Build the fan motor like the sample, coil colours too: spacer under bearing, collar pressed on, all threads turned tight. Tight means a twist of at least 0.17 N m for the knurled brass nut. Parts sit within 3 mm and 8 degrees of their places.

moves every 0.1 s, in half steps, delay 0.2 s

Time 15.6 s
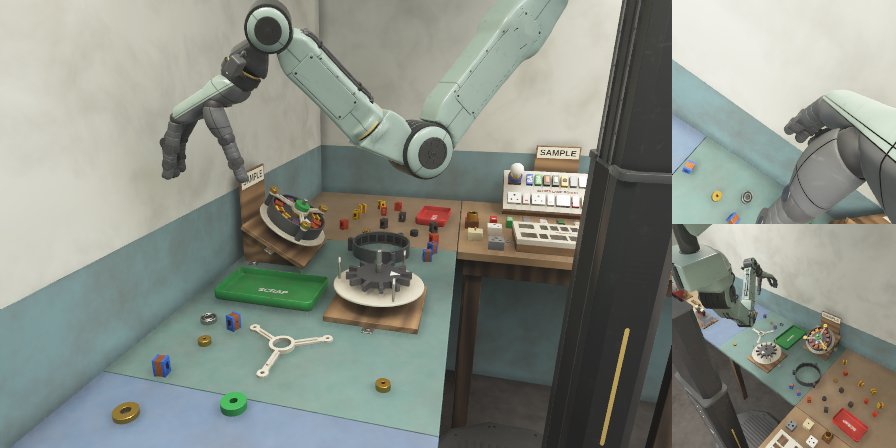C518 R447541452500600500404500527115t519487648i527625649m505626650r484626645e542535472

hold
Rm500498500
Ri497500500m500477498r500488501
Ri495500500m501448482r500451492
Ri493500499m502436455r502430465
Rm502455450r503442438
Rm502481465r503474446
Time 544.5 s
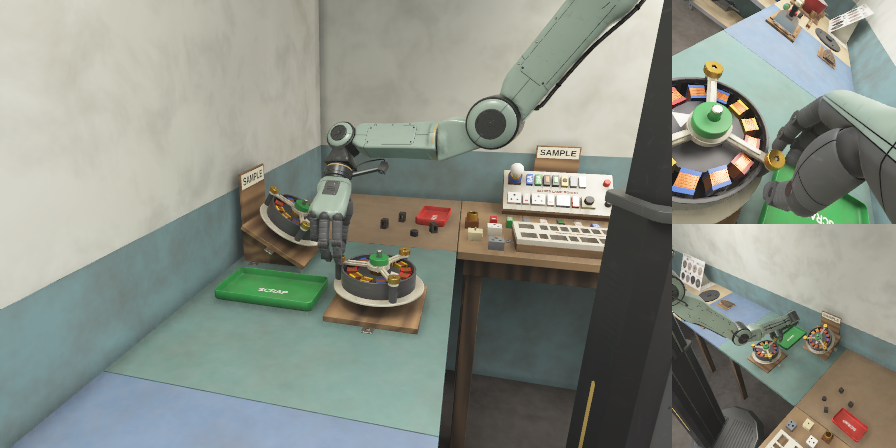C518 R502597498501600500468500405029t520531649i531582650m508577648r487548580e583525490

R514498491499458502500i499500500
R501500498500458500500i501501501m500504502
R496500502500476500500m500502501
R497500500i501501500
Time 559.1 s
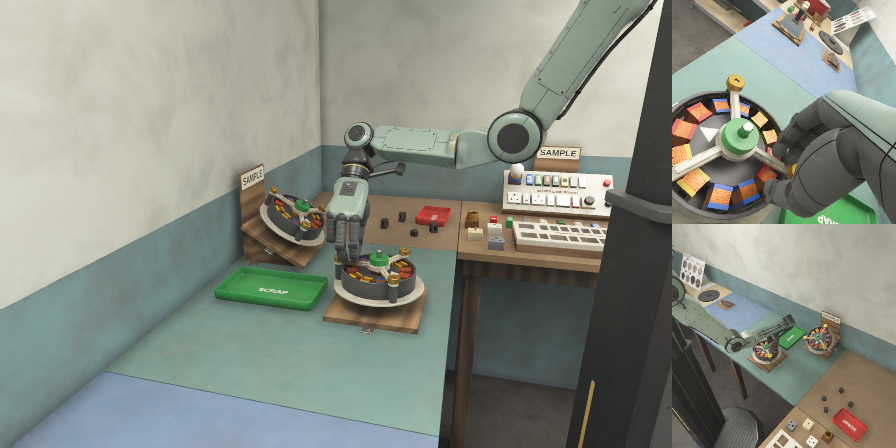C518 R513596500500600499466499406033t526533648i531582650m510588651r487549579e590529489

R437502490m494483497
R478504470505498504500m497483496
R509500472502484501500t499500500i497492499m499497499
R521496483502468501500i499498499m500503500
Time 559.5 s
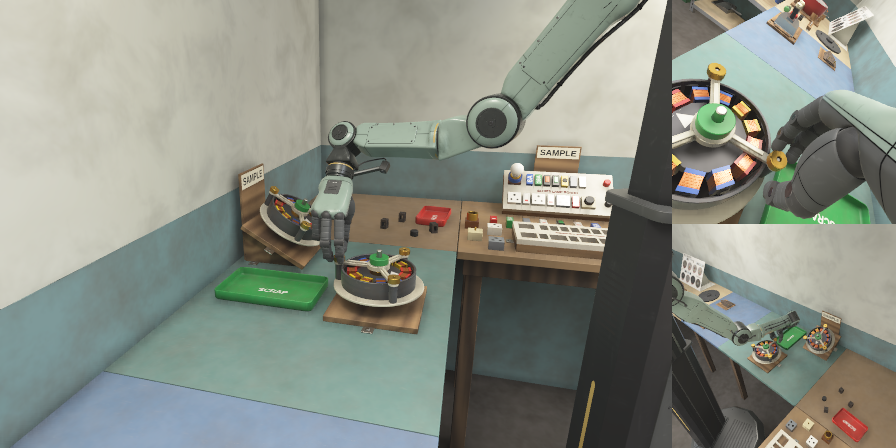C518 R502597499501600499468500405031t520531649i531583651m509579650r487549579e583525490

R513496493500456503500m501505501
R501500498500460500500i501501500
R493502502500480497500
R496500502
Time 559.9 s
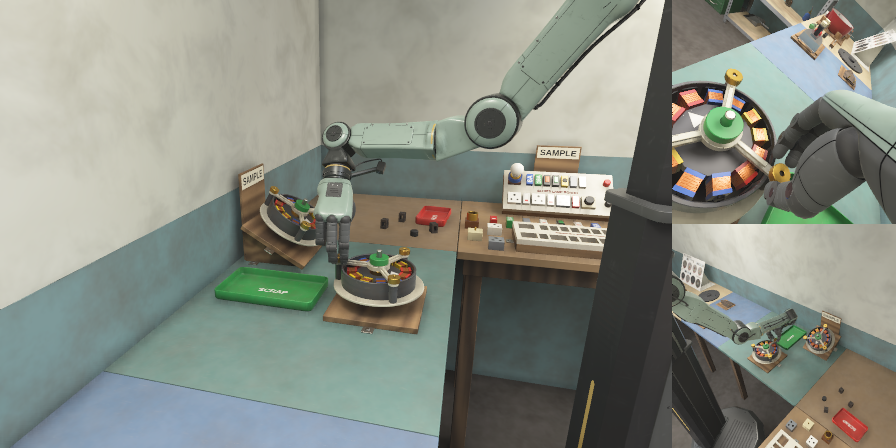C518 R506596496499600500493500400029t520532649i530580649m508580649r487549579e577521490

R503498500
hold
hold
hold
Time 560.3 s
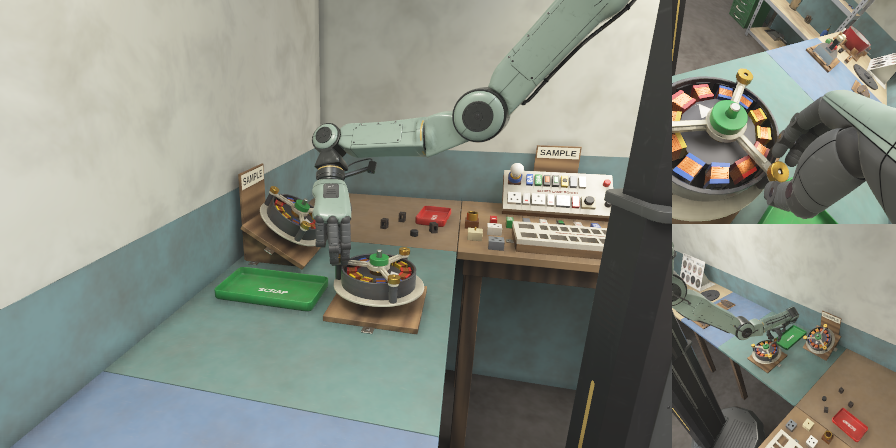C518 R505597496500600500498500400030t520532649i531580650m508580650r487549579e576520491

R496502502
R497502500
R500500500
hold
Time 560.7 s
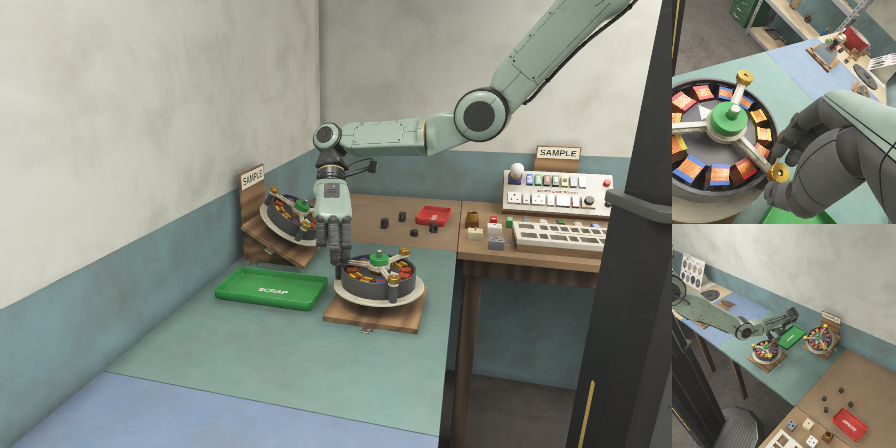C518 R505597496500600500498500400030t520532649i531580650m508580650r487549579e575520491

hold
Rt500501500i500499500m500499500
Rt500505500i500496500m500495500
Ri500495500
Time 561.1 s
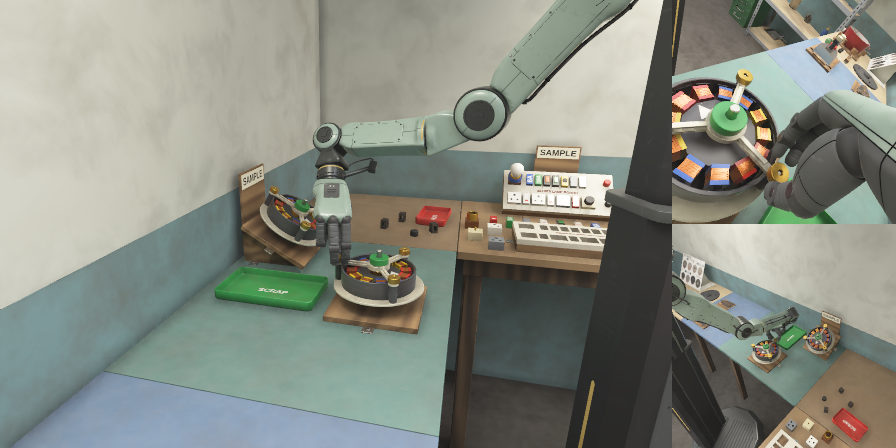C518 R505597496500600500498500400030t520532649i531580650m508580650r487549579e575520491

Rt500505500i500495500m500495500
Rt500499500i500495500m500495500
Ri500495500m500495500
Ri500495500m500495500
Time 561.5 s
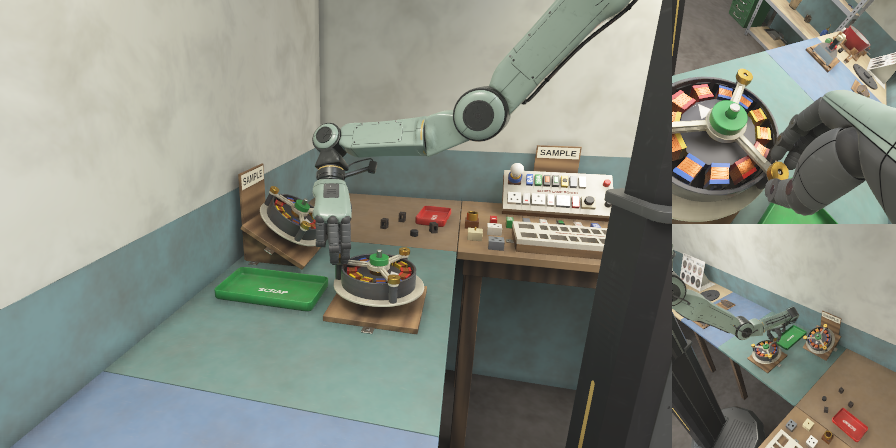C518 R505597496500600500498500400021t519535649i531575650m508575650r487549579e575520491

Ri500497500m500495500
Rt501506499i499498499m500498499
Rt502518495i498493497m499494496r500500498
Rt503528491i498488495m499490494r500500496
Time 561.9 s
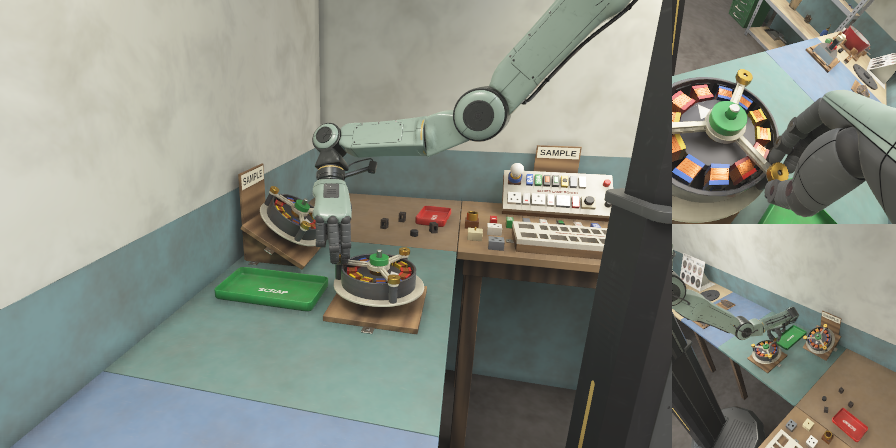C518 R505597496500600500498500400018t519533649i531571650m509570650r487549579e575520491

Rm499489495
R500498500500504500500t503527491i498487495m499488495r500500497
R500498500500532500500t503529490i497486495m499487494r500500497
R500498500502564501500r500500497
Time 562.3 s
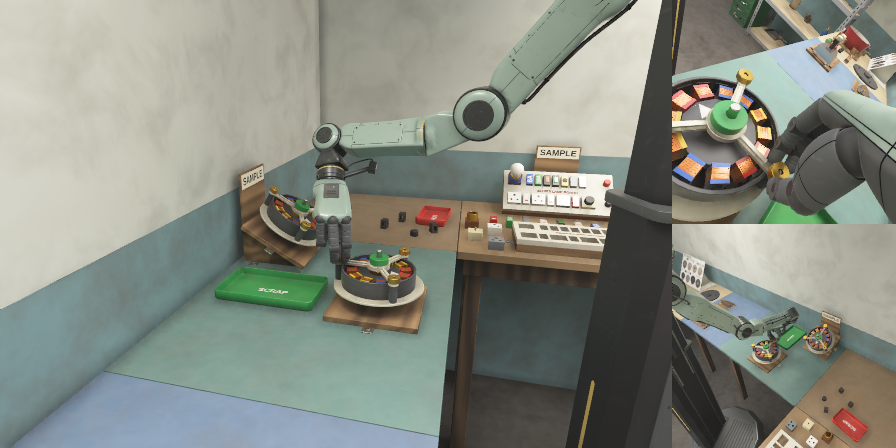C518 R505597496501600500497500400014t519537648i531569649m508570649r487549575e576520491

R501498498500582503500t505528490r500501497
R498500499500586503500t509528490i497488495m499485493r500501497
R497498500499564502500
R500498500500530500500t514528490r500501497
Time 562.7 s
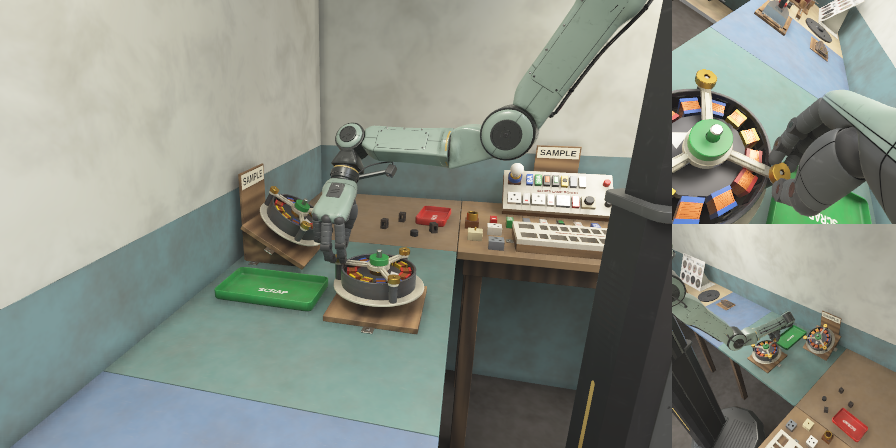C518 R505597496500600500444500417013t512537648i531567649m508572650r487549571e593531484

hold
Rt515528490r500501498
hold
Rt516528490i496488495r500501499
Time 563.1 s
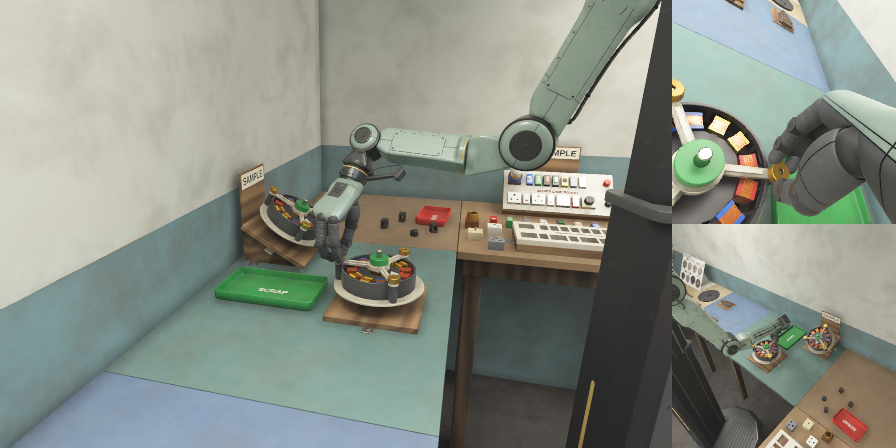C518 R505597496500600500434500425012t512538647i532568649m508570649r487551568e597533482

R501498498500500500500t515527490
Rt503513496i499494498m500493497
Rt494500499i501500500m500499500r500499501
Rm500501500
Rt495500500i500501500
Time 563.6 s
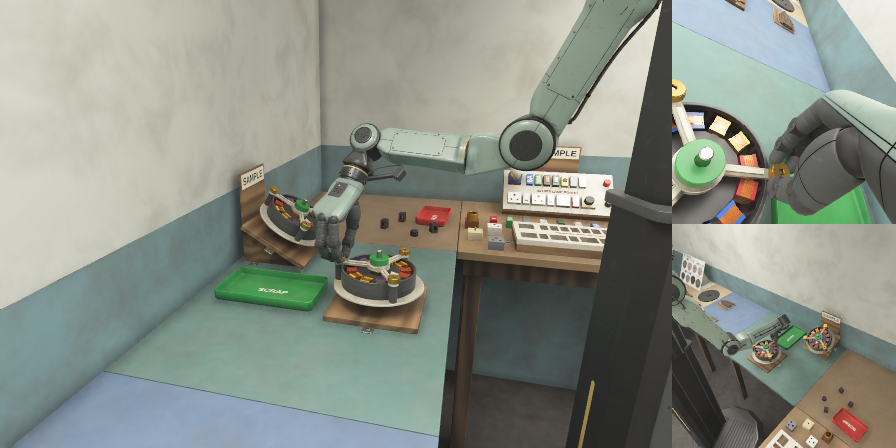C518 R505597496500600500434500424013t518537648i531568649m507570650r487552568e597533482

R500500500t497500500i500501500
Rt499500500i500502500m500501500
Rt500496500i500507500m500506500r500500501
Rt503492500i500513500m501512499r500499505
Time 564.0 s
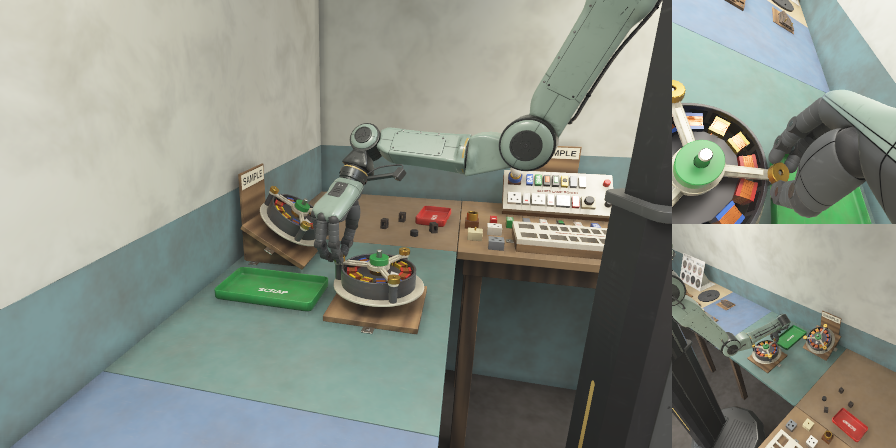C518 R505597496500600500434500425017t513535648i532570649m507572650r487550568e597533482

Rt505490500i499513500m501513499r500498507
Rt505490500i499512500m500511500r500498508
Rt503490501i499511501m500510501r500499506
Rt502491501i500511501m500510501
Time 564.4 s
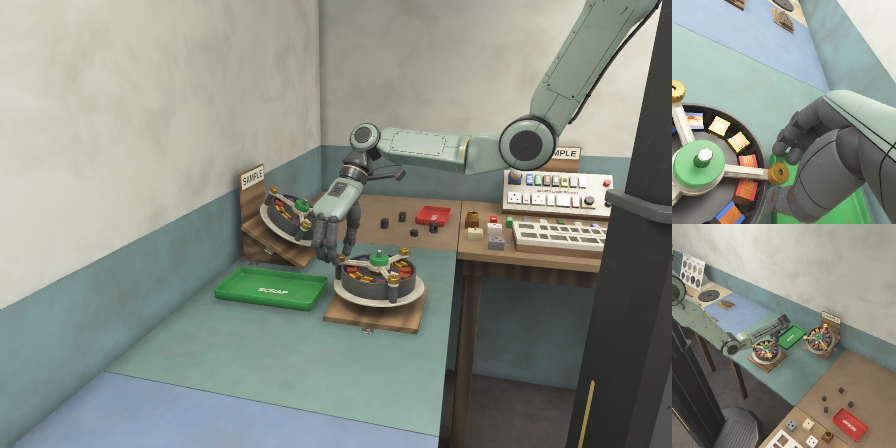C518 R505597496500600500434500425042t517525648i531585649m508586649r487548576e597533482

hold
Rt501498500m500503500r500500501
hold
hold
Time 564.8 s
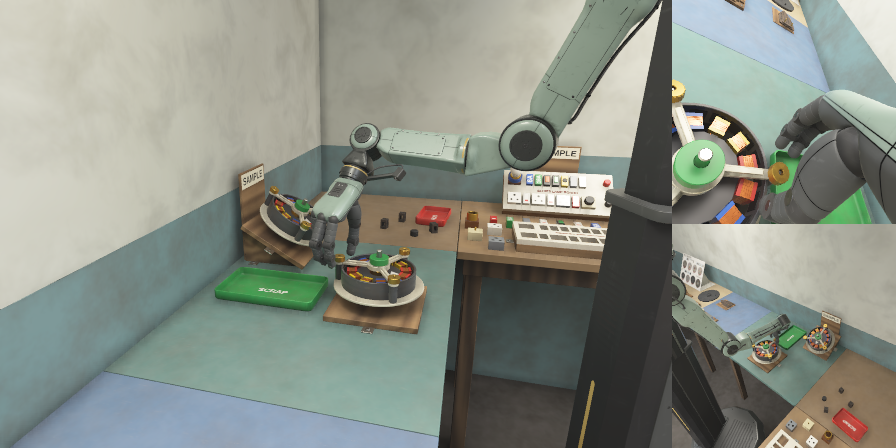C518 R505597496500600500434500425060t519517649i531596650m508596650r487548580e597533482

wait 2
R500498500
R500496500
R500480500
R500456500
R505432496
R513412490
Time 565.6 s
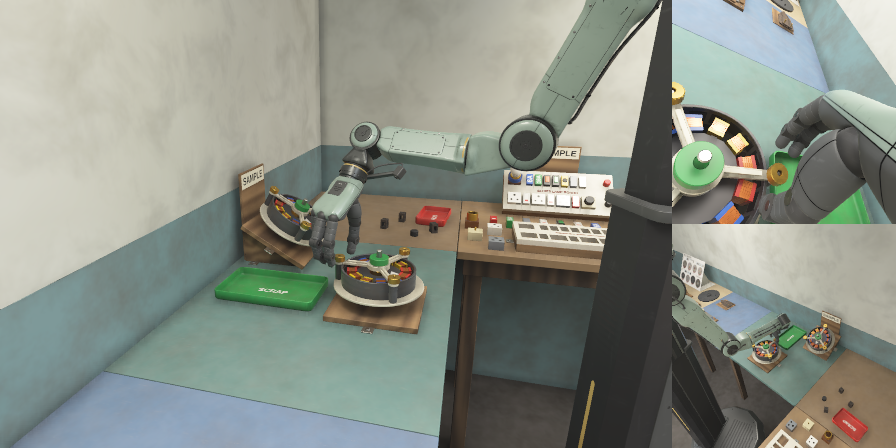C518 R505595496500600500434500425060t519517649i531596650m508596650r487548580e597533482

R517404485
R519404485
R515418487
R510438490
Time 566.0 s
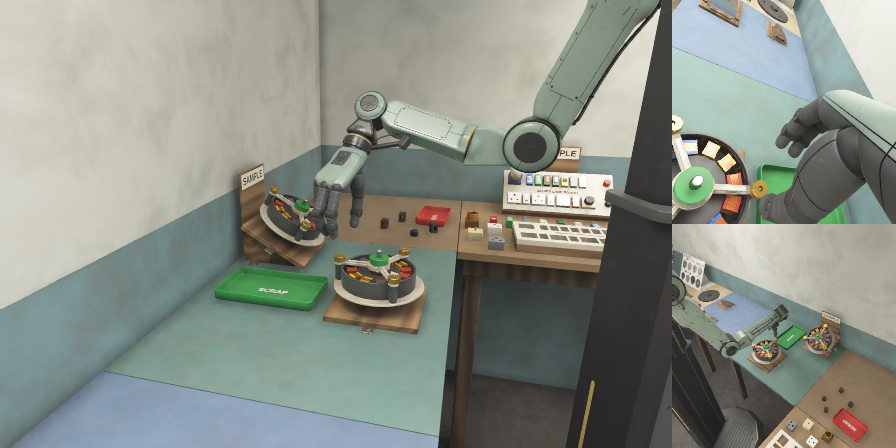C518 R507574494499600500434500425060t519517649i531596650m508596650r487548580e599534481

R506464495
R503486500
R500498500
hold
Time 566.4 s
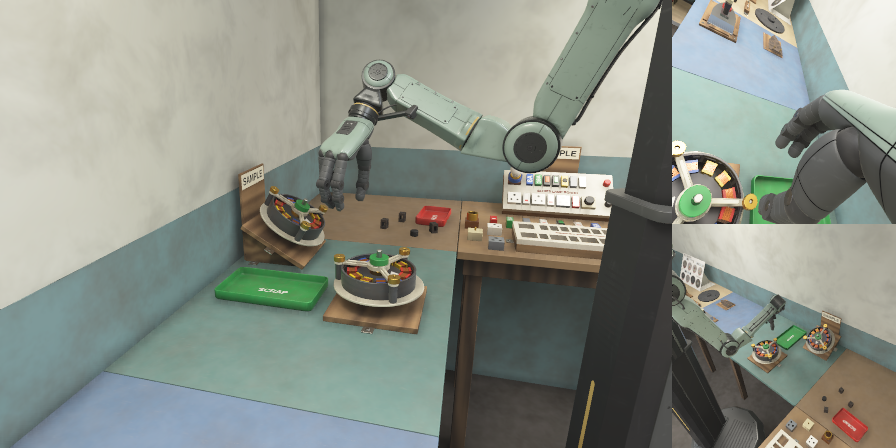C518 R510562492500600500434500425060t519517649i531596650m508596650r487548580e598534481

hold
hold
hold
hold
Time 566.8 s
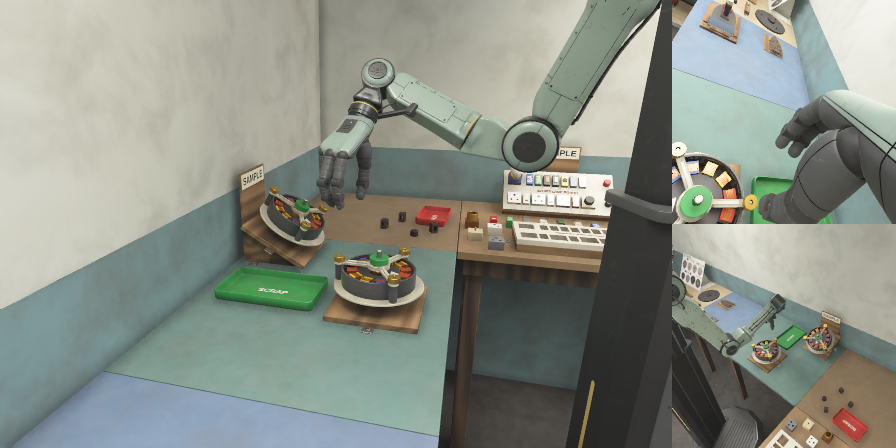C518 R509562492500600500434500425060t519517649i531596650m508596650r487548580e598534481

hold
hold
hold
hold
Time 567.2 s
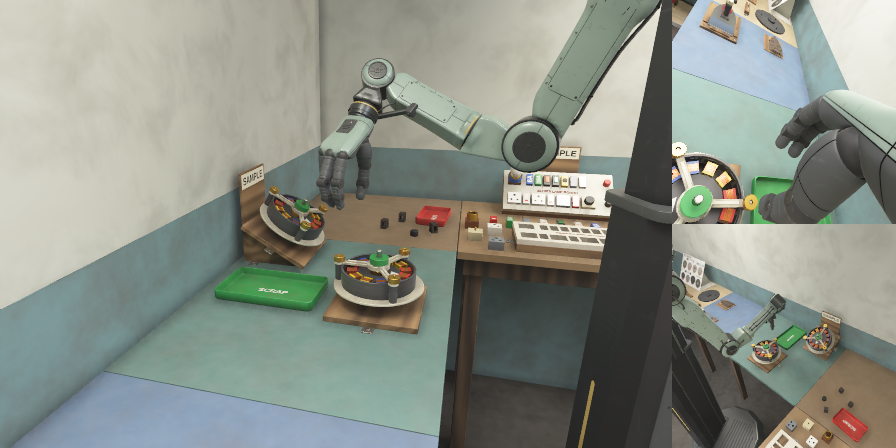C518 R509562492500600500434500425060t519517649i531596650m508596650r487548580e598534481

hold
hold
hold
hold
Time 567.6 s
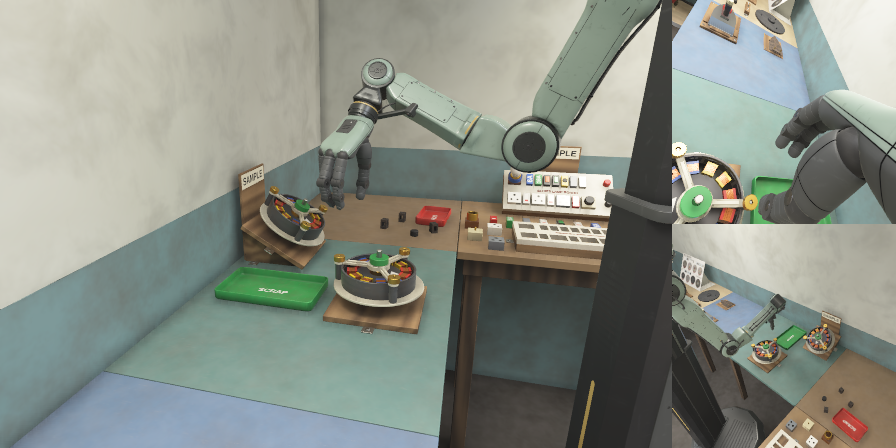C518 R509562492500600500434500425060t519517649i531596650m508596650r487548580e598534481

done
